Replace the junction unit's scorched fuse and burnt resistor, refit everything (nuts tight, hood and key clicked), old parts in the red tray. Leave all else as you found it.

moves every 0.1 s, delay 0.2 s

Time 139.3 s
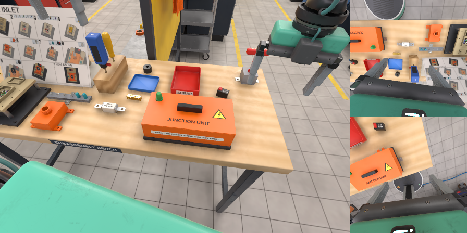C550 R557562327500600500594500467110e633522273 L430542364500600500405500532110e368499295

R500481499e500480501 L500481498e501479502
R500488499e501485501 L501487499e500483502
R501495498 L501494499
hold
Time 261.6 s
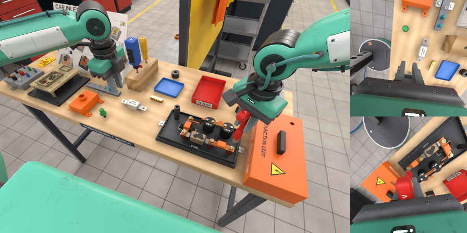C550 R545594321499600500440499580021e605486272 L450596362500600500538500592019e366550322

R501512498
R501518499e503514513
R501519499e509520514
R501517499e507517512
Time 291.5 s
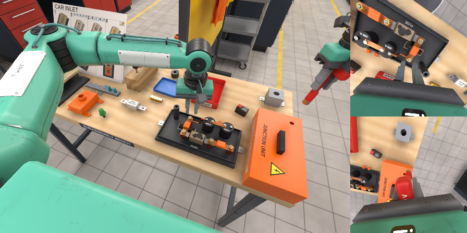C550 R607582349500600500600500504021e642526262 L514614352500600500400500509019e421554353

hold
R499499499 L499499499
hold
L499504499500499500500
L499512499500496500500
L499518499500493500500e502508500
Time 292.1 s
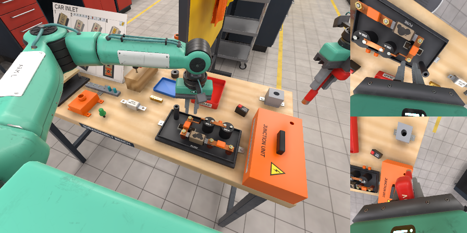C550 R606582349500600500600500504021e641526262 L513614352500600500400500508019e420555353

L499519499501493500500e502508500
L499514499501495500500e500507500
L498507499e500505500
L499500500500499500500
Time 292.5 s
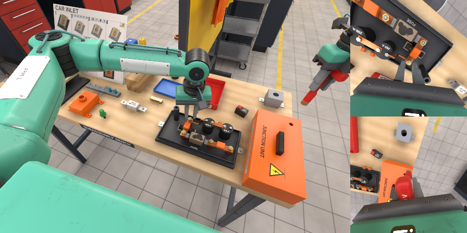C550 R606584349500600500600500504021e642527262 L513623352500600500400500500019e421560353

hold
hold
L499499499500500500482
hold
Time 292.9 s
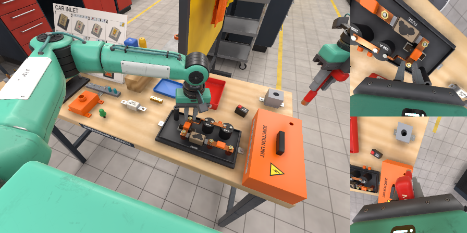C550 R606583349500600500600500504021e642526262 L513623352500600500400500498019e421559353

hold
hold
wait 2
L499499499500476499500
L499499499501452500500e500503500
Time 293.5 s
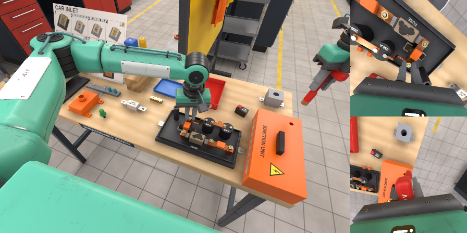C550 R606583349500600500600500504021e642526262 L513623352500600500400500498012e421559353

L499499499501441500500
L500497499500444500500e502501501
L500490499500464500500
L499480501
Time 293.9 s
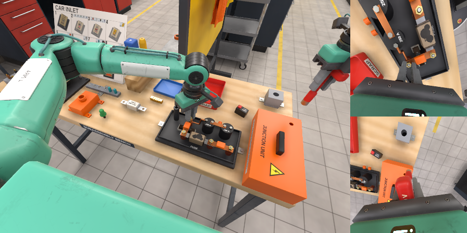C550 R606583349500600500600500504021e642526262 L513623352500600500422500437012e420560353

L495468508
L489464518500503500500
L481472536500505499500
L474487550500507500500e482494496
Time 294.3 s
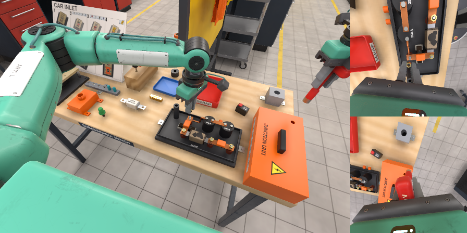C550 R606581349500600500600500504021e641525262 L512611355500600500437500423012e419554353

L470499557500507500500e485499496
L471505557500508500500e490501497
L471513556500508500500
L472516555501508500500
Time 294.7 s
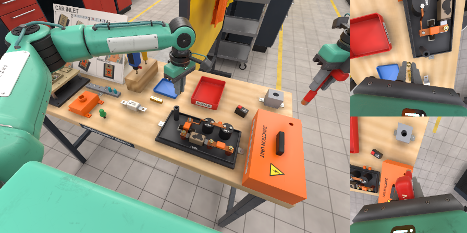C550 R606583349500600500600500504021e642526262 L502609376500600499429500429012e412553351

L473520552501507500500
L476522547501507500500
L484522532501506500500
L492520516501504500500
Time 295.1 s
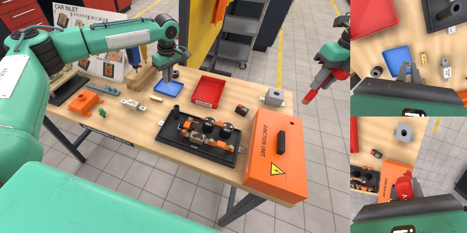C550 R606582349500600500600500504021e642526262 L490616399500600499422499437012e410556350

L497512505
hold
hold
hold
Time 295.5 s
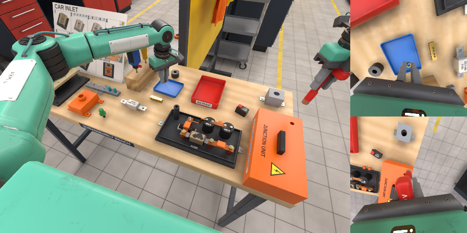C550 R606582349500600500600500504021e642526262 L487623406500600500419500441012e411560351

hold
hold
L501499498
Le505497502
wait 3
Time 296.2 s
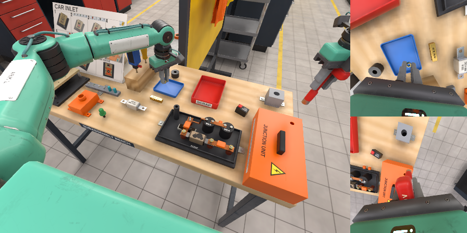C550 R606582349500600500600500504021e642526262 L487623405500600500419500441012e412559351

hold
L500509498
L500519497
L500520497
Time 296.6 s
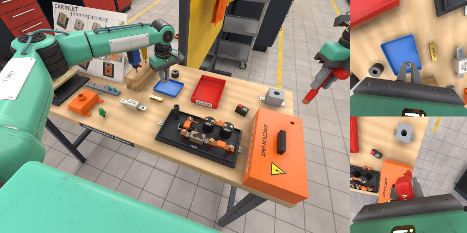C550 R606582349500600500600500504021e642526262 L487623406500600500419500441012e412558351

L499515498
L499511499
L499508499
L500504499
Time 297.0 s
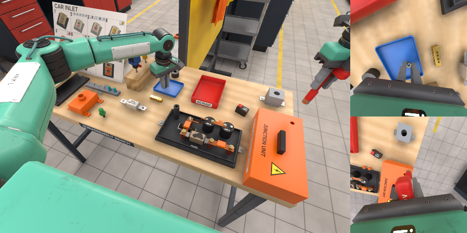C550 R606582349500600500600500504021e642526262 L487631405500600500419500441012e412562351

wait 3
L500500499
L500501499
L499499499
hold
hold
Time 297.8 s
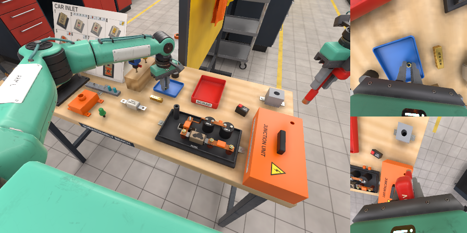C550 R606582349500600500600500504021e642526262 L487632405500600500419500441012e412563351

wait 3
L500499499500500500510
L500499499500500500507
hold
hold
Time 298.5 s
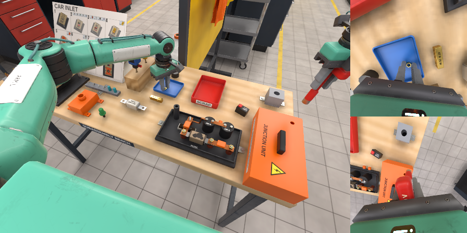C550 R606582349500600500600500504021e642526262 L487632405500600500419500441022e412563351

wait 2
L499488499
L500476497
L502462490501503500500
L505456479500506500500
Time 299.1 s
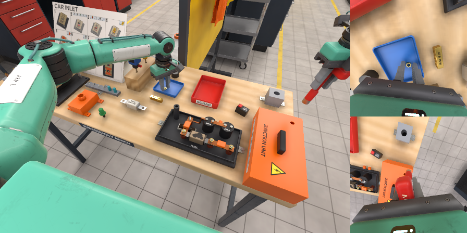C550 R606582349500600500600500504021e642526262 L487631405500600499419499441019e412563351

L509460463500510500500e492483498
L514472449500514500500e492487498
L516481442500517500500e494492498
L517485440499517500500e498493499
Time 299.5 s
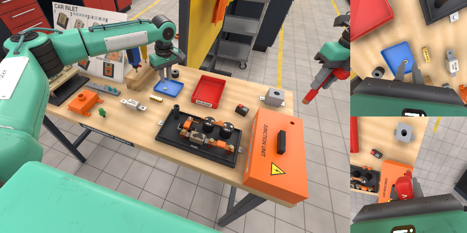C550 R606582349500600500600500504021e642526262 L489615397500600500415500448019e408556350

L517488439499517500500
L517493438499517500500
L518497438499517500500
L518502438499517500500
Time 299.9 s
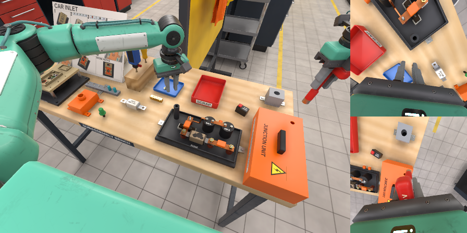C550 R606582349500600500600500504021e642526262 L496608372500600501404500470019e406552349

L517505440499517500500
L515507446500515500500e521501506
L510511463500512500500e516504505
L505514481499509500500
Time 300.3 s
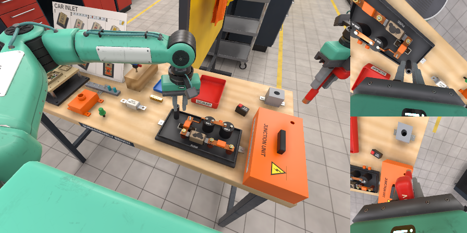C550 R606581349500600500600500504021e641526262 L505608344500600500400500498019e413553351

L501510493
hold
hold
hold
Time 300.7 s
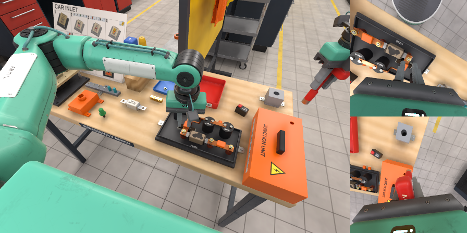C550 R606582349500600500600500504021e641526263 L507613337500600500400500508019e415555352

L500508499500497500500
L499517499500494500500
L499521499500493500500
L499518499500494499500
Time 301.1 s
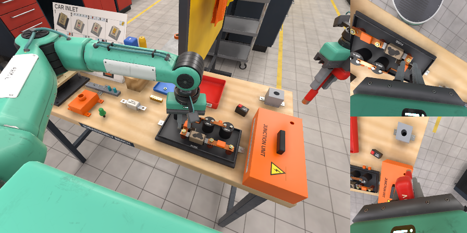C550 R606582349500600500600500504021e641526263 L507617337500600500400500504019e415557352

L500511499
L499503499500499500500
hold
hold
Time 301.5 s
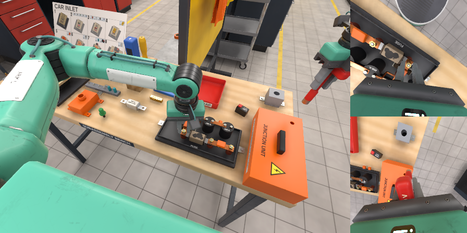C550 R606582349500600500600500504021e642526262 L507622337501600500400501498019e415561352

L500500499500500500481
hold
L499499499
hold
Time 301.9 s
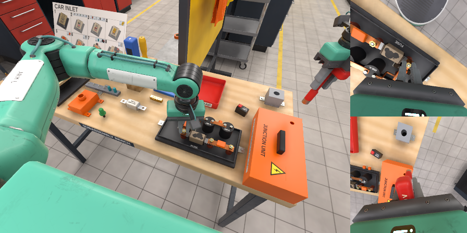C550 R606582349500600500600500504021e641526262 L507622337500600500400500498012e415561352

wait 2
L499499499501476500500
L499499499501451500500e500503500
L500499499500441500500
L500497500500445500500e501503500
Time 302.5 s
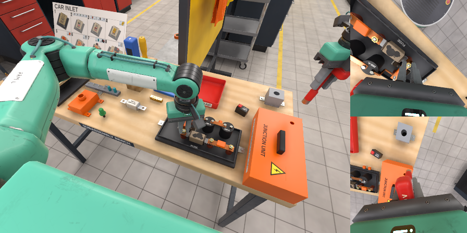C550 R606582349500600500600500504021e641526262 L507622337500600500403500475012e415561352

L499491499500465500500
L499484501501486499500
L497476510500499500500
L495472523500503500500
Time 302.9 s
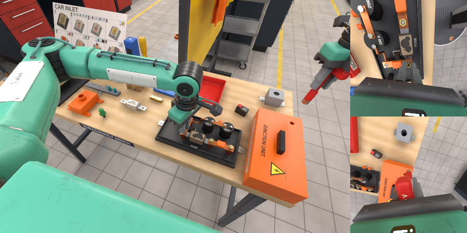C550 R606582349500600500600500504021e641526262 L507620337500600500437500423012e415562352

L492477539500504500500
L490484551500505500500e489489498
L488490557500506500500
L488494558500506500500
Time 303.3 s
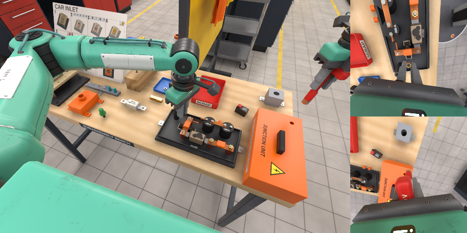C550 R606582349500600500600500504021e641526263 L505610349500600500434500425012e412557351

L488499557501506500500
L489504557501507500500
L489509557501507500500e509502503
L490513556501506500500
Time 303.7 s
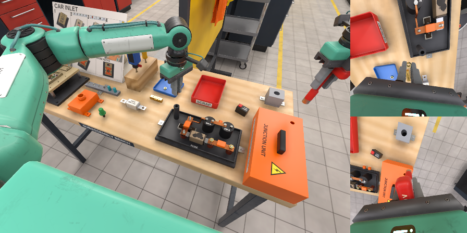C550 R606582349500600500600500504021e641526262 L500608374500600499428500431012e409555350

L490518550501506500500
L492522541501506500500
L495523524501504500500
L498521508501503500500
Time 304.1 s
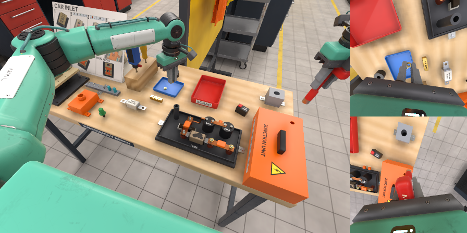C550 R606582349500600500600500504021e641526262 L496615397500600499421499438012e413557351

L500513499
hold
L500499499
hold
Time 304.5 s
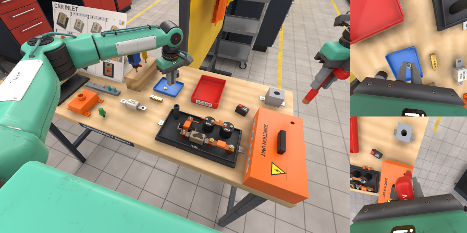C550 R606582349500600500600500504021e642526262 L495622401500600500419500441012e415561352

L500501499
L500510499
L499518499
L499519499e502507499
L499515499
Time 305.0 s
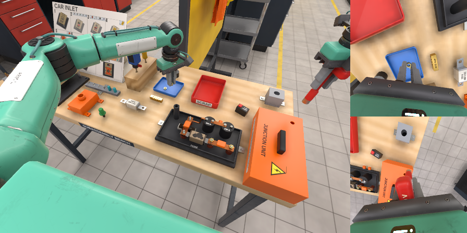C550 R606582349500600500600500504021e641526262 L495625401500600500419500441012e416563352

L499511499
L500509498
hold
hold
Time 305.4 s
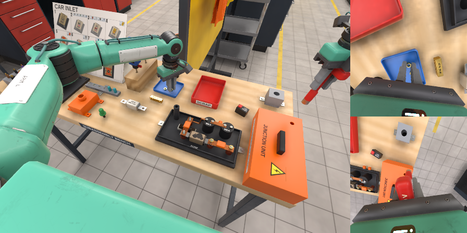C550 R606582349500600500600500504021e642526262 L495632401500600500419500441012e416565352

L499499499
hold
hold
L499500499
L499502499
L499499499
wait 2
L500499499
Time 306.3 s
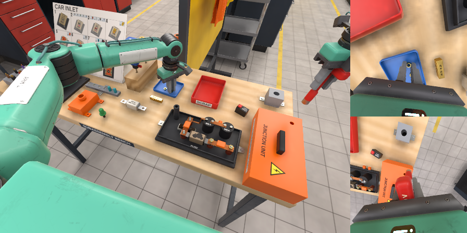C550 R606582349500600500600500504021e642526262 L495633401500600500419500441012e416566352

hold
hold
L500499499500500500510
L499499499500500499507
L499499499
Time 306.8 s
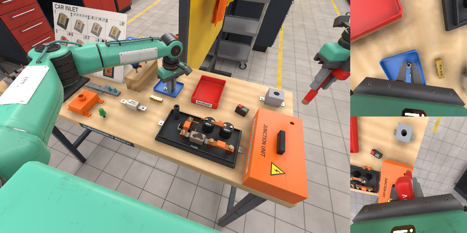C550 R606582349500600500600500504021e642526262 L495633401500600500419500441016e416566352

hold
hold
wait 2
L500488499
L500475497500502500500
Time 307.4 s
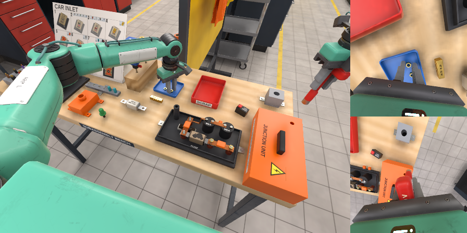C550 R606582349500600500600500504021e642526262 L495633401501600500419500441019e416566351

L504461489501511500500
L509457478501523500500
L517464464500538500500e501484501
L521478453500550501500e505487502
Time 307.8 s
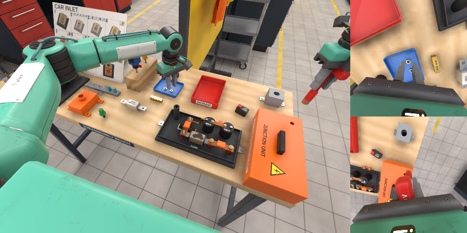C550 R606582349500600500600500504021e642526262 L495624399501600500416501446019e415562351

L524486448500556501500
L524488448499557500500
L524490447499557500500
L524493447500557500500e517497504
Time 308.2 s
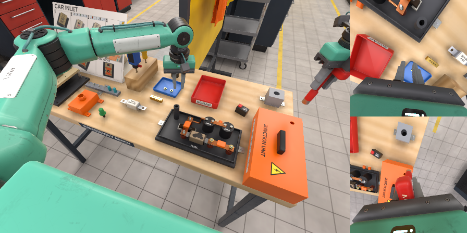C550 R606582349500600500600500504021e642526262 L504612382500600501401500510019e415556352

L524497447500557500500e521496505
L525500447499557500500
L525503447499557500500
L524505447500556500500
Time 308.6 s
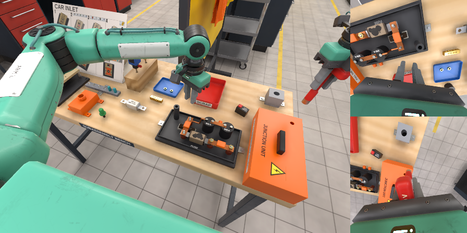C550 R606582349500600500600500504021e642526262 L514610360501600501441500581019e421555353

L523507449500554500500e533504503
L521506454500550500500e533501502
L516504464499538500500
L509503476499525500500
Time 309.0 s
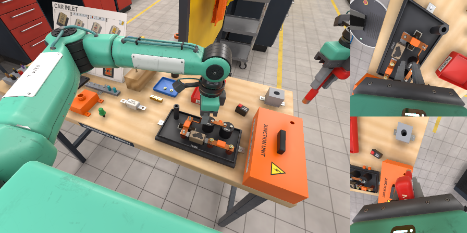C550 R606582349500600500600500504021e641526262 L525612338500600500519500598019e433557355

L504501489500512500500
L500500496
hold
hold
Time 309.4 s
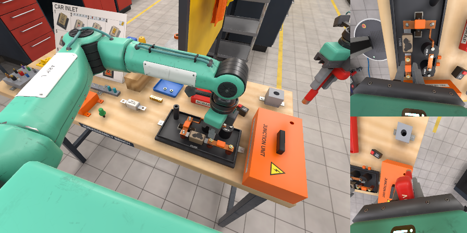C550 R606582349500600500600500504021e641526262 L530613327500600500557500582019e441557355

hold
hold
L499508499500497499500
L499517498500495499500
L498521498500494500500
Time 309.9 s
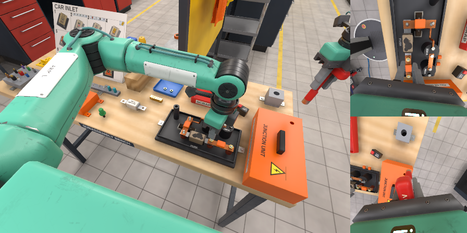C550 R606582349500600500600500504021e641526262 L530613327500600500556500583019e441557355

L499518499500494500500
L499511499500496500500
L499503499500498500500
hold
